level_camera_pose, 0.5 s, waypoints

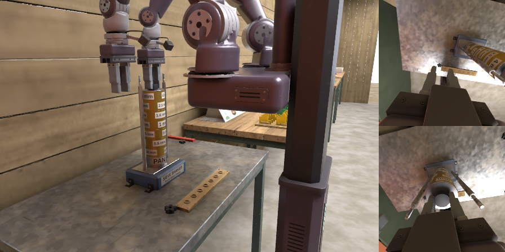R -131 96 982, 1 100 0, 51 0 86, 36. L -202 87 812, 0 100 0, 51 0 86, 28. Base. Camera 1210, 0 24 97, 100 2 0
R467524496501600500551500586036 L449522453500600500551500586028 B500500500

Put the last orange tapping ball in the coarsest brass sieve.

R467524495501600501551499586048
